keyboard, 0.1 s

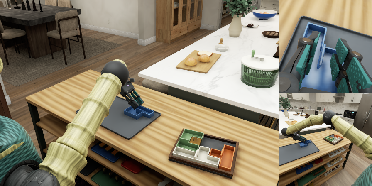R -31 768 1295, 60 65 -47, -63 1 -78, 31. Camera 846, -1 47 88, 100 2 0

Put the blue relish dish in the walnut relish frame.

> d3 f6 s2
